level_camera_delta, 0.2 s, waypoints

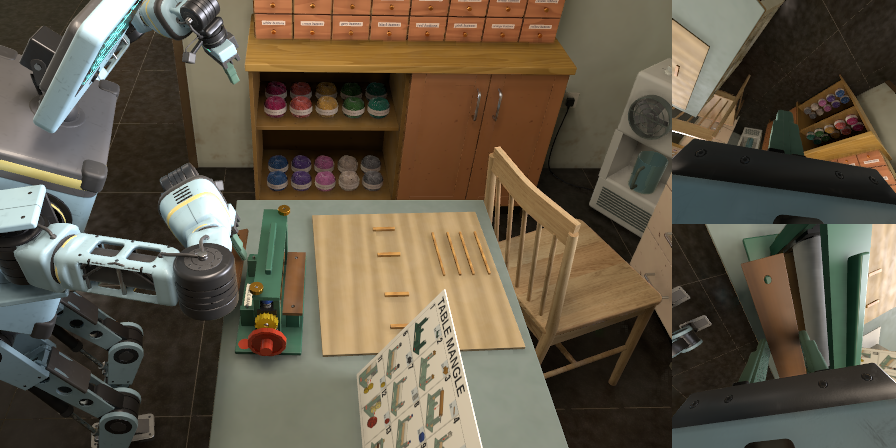R -191 980 1021, 39 92 0, 92 -39 0, 41. L -235 816 1513, 29 94 20, -58 0 82, 0. Base. Camera 1128, 2 65 76, 100 -4 0

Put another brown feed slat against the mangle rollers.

R512524500500500500490 L500500500 B500500500
